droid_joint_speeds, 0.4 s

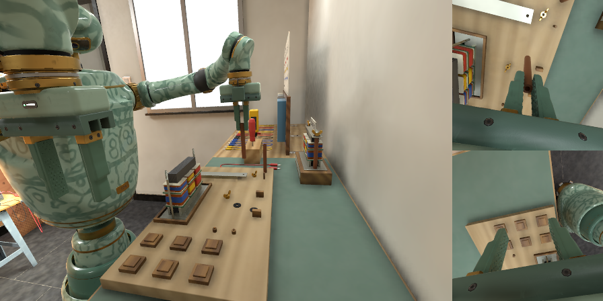R joints 137 71 -112 112 148 -121 -9, 421 -366 236, 0 0 -100, -100 -1 0, 57. L joints 106 15 -80 72 139 -129 15, 558 70 228, 1 0 -100, 100 1 1, 12. Torso joints 296. Base. Camera 665 -562 348, -24 93 -29, 97 23 -7

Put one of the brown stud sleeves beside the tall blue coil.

[0.00, 0.00, 0.00, 0.00, 0.00, 0.00, 0.00, 0.48, 0.33, -0.34, -0.12, 0.19, 0.33, 0.11, 0.50, 1.00, 0.000, 0.000, 0.000, 0.000]
